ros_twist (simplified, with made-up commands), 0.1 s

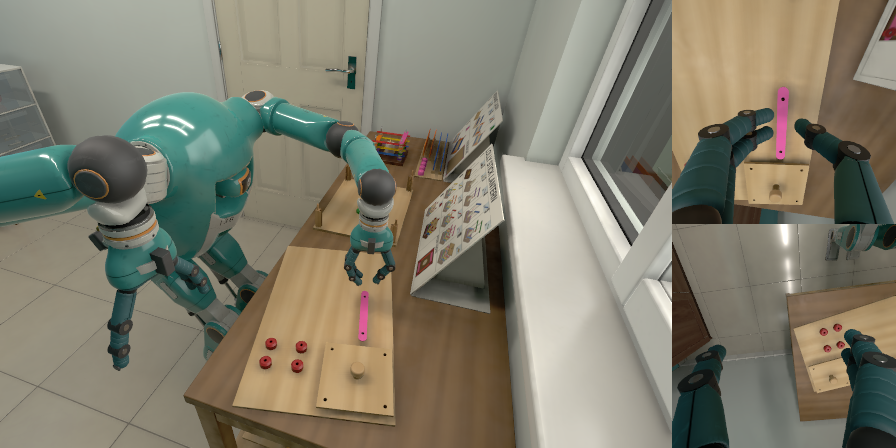R 365 -470 251, 0 0 -100, 0 100 0, 126, tips 0 -75 146, 12 74 147, -12 74 147. L 571 -106 93, 0 0 -100, 96 27 0, 22, tips 0 20 146, 12 -19 146, -12 -19 147. Base. Camera 720 -710 666, -29 77 -57, 93 37 3

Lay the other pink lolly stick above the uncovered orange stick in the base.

right_twist: {linear: {x: 0.000, y: 0.000, z: 0.000}, angular: {x: 0.00, y: 0.00, z: 0.00}}
right_gripper: {position: 0.126}
right_thumb: {thumb_x: 0.000, thumb_y: 0.000, thumb_z: 0.000}
right_index: {index_x: 0.000, index_y: 0.000, index_z: 0.000}
right_middle: {middle_x: 0.000, middle_y: 0.000, middle_z: 0.000}
left_twist: {linear: {x: 0.000, y: 0.000, z: 0.000}, angular: {x: 0.00, y: 0.00, z: 0.00}}
left_gripper: {position: 0.023}
left_thumb: {thumb_x: 0.000, thumb_y: 0.000, thumb_z: 0.000}
left_index: {index_x: 0.000, index_y: 0.000, index_z: 0.000}
left_middle: {middle_x: 0.000, middle_y: 0.000, middle_z: 0.000}
cmd_vel: {linear: {x: 0.000, y: 0.000}, angular: {z: 0.00}}
